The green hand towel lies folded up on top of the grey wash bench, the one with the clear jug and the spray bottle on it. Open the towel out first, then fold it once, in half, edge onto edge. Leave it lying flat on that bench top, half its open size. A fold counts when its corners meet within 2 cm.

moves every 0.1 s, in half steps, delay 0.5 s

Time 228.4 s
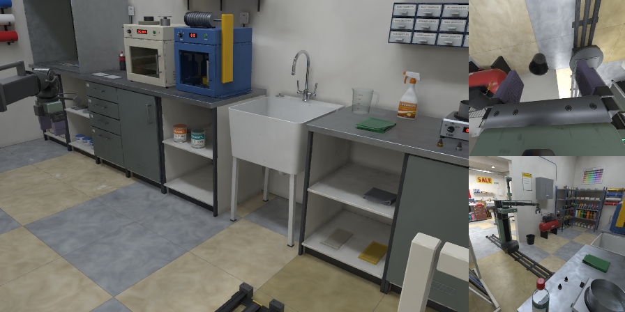C521 R332604590500600500577500436094e331555565

hold
R509500493
R519500479
R541500457
R567500434
R582500417
R586500412
R588500412
R588500410
R588500410
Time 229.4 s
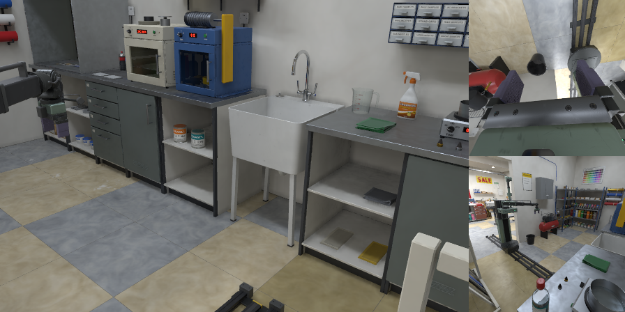C521 R339604583500600500577500436094e335555560

R588500410
R590500410
R590500410
R588500412
R588500412
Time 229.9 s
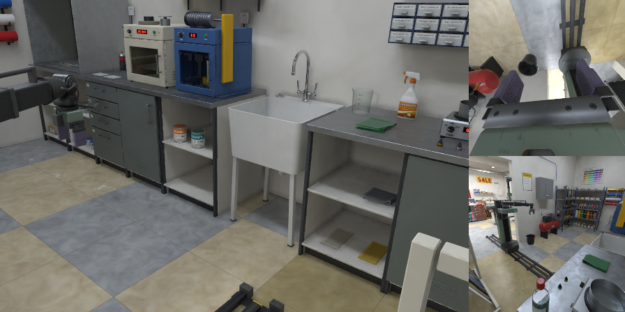C521 R363604559500600500577501436094e355555537

R590500410
R590500410
R590500410
R590500410
R590500412
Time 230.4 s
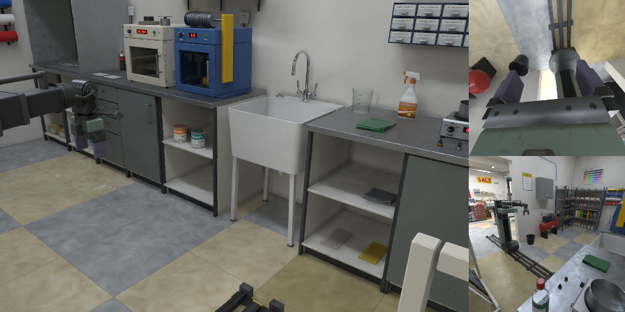C521 R387604534499600500577501436094e374555514

R590500412
R590500410
R590500410
R588500412
R586500416
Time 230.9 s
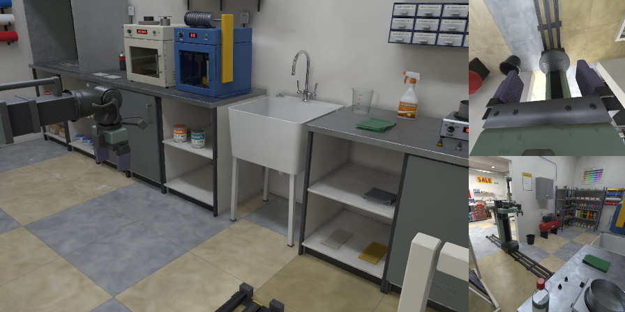C521 R409604511499600501577501436094e393555492

R571500433
R547500455
R526500476
hold
hold
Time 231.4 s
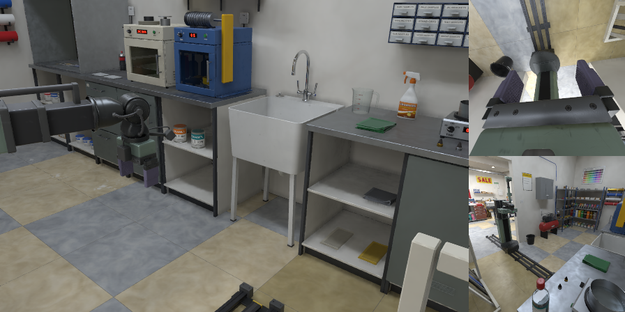C521 R435604485499600501577501436094e413555473

hold
R502500500
B501500500
R500500500 B504500500
B509500500
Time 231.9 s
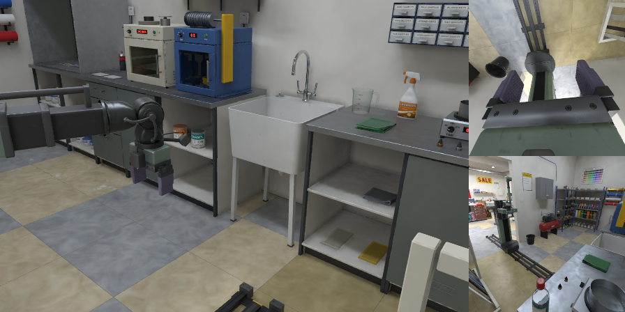C521 R444604476500600500577500436094e422555464

B513500500
B517500500
B521500501
B525500501
B529500500
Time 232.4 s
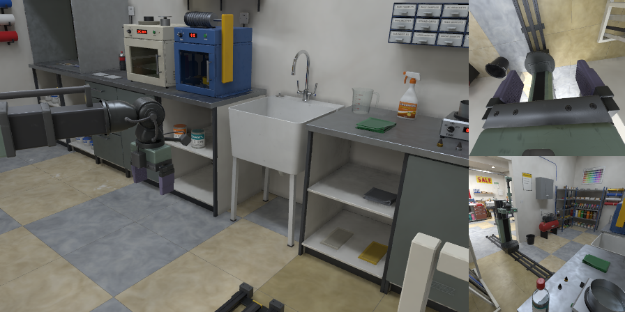C521 R445604476500600500577500436094e423555465

B533500500
B537500501
B541500501
B544500501
B547500501
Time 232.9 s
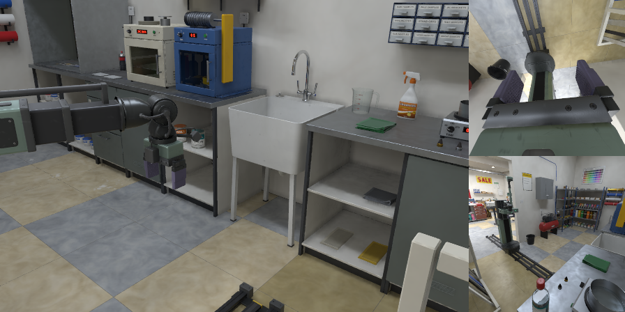C521 R452604486500600500577500436094e429555473

B550500501
B554499500
B557499500
B559500501
B561500501
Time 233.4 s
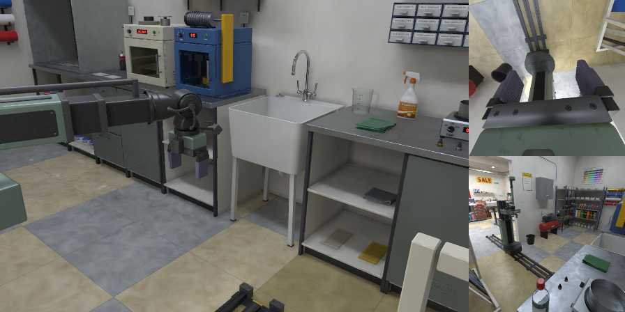C521 R465604501500600500577500436094e443555489

B564500501
B566499501
B568499501
B570500501
B571499502
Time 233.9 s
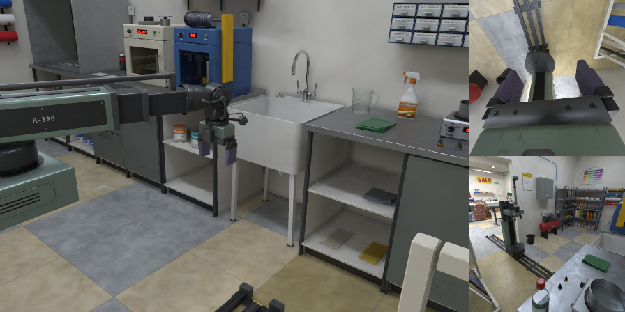C521 R486604527500600500577500436094e462555512

B572499502
B573500501
B574499501
B574498501
B574499501
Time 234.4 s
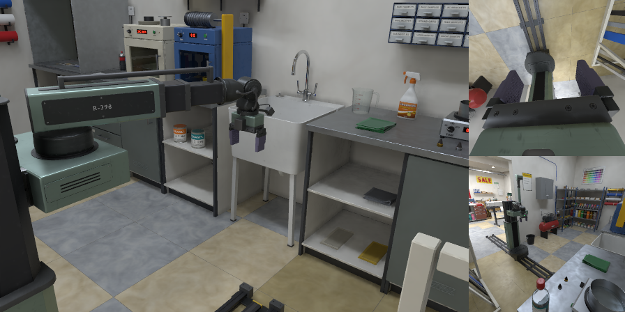C521 R510604556500600500577500436094e486555541

B574499501
B574499501
B574499501
B573498501
B572498501
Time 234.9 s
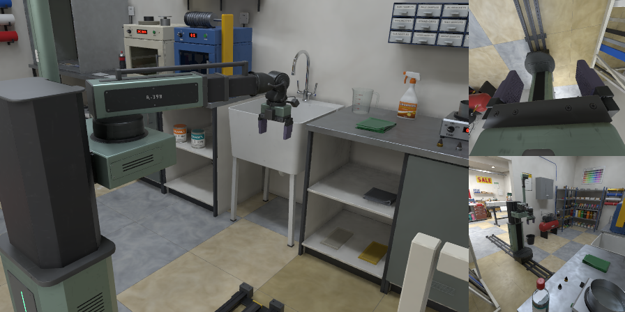C521 R536604588500600500578500437094e512555573

B571499501
B570499502
B567498502
B565499501
B564499500
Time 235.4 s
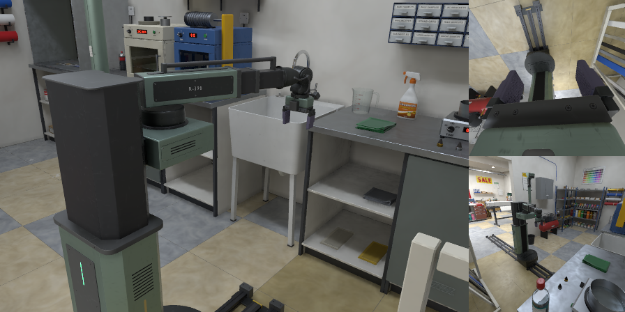C521 R562604619500600500578500437094e538555604

B561498501
B559498501
B556499501
B553499501
B550498501
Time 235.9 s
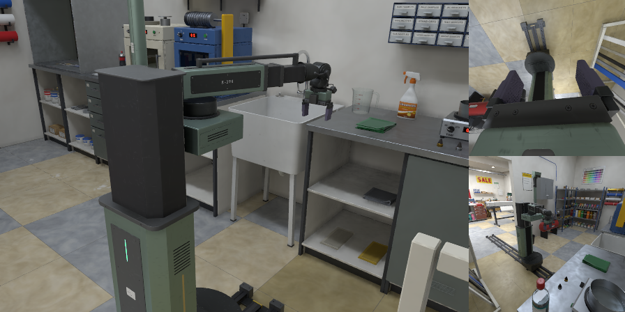C521 R585604649500600500578500438094e562555634

B547499501
B543499501
B540498500
B536499500
B532499501
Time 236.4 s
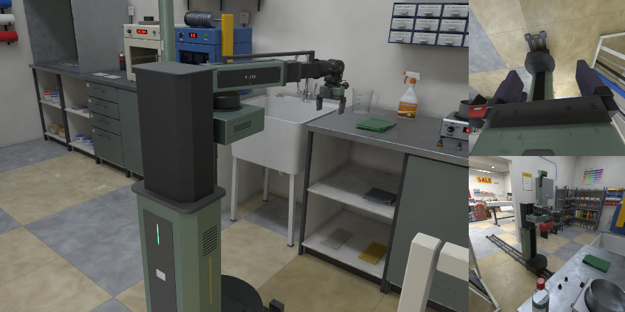C521 R606604673500600500578500438094e582555659

B528499501
B525500500
B521499500
B517499500
B512500500
